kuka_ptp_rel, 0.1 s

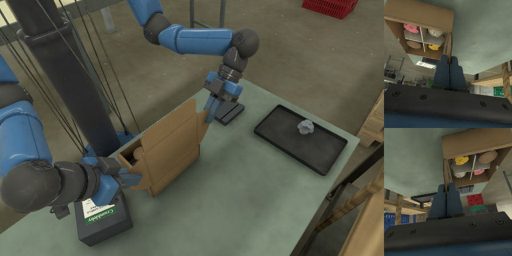R joints 7 22 85 42 -106 -83, 563 -131 990, 1 64 -77, -100 2 0, 7. L joints 7 22 84 42 -106 -84, 566 132 989, 1 -64 -77, 100 2 -1, 6. Torso joints 765. Base. Camera 845 -214 1476, -45 45 -77, 73 69 -2

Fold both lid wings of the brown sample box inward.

R: PTP_REL {A1 0.01, A2 -1.58, A3 2.36, A4 -0.27, A5 1.37, A6 2.84}
R: GRIP(3.7)
L: PTP_REL {A1 -0.06, A2 -1.69, A3 2.59, A4 -0.42, A5 1.44, A6 2.86}
L: GRIP(3.6)
